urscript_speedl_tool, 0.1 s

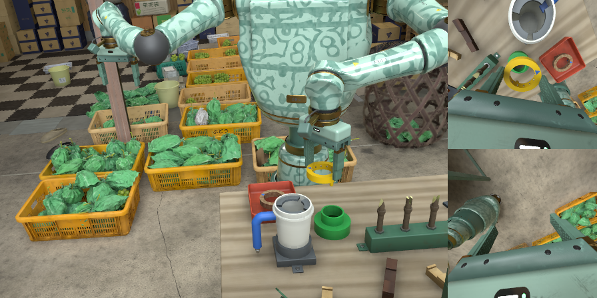R -378 430 1364, 0 100 0, -95 0 30, 110. L 186 514 857, 0 100 1, -60 -1 80, 72. Base. Camera 706, -4 46 89, 100 8 0

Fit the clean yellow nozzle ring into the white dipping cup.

speedl(in_tool([0.000, 0.000, 0.000, 0.00, 0.00, 0.00]), a=5) # right
rq_move(0) # right
speedl(in_tool([0.211, 0.006, -0.039, 0.00, 0.00, -0.66]), a=5) # left
rq_move(112) # left
set_base([0.000, 0.000, 0.00])
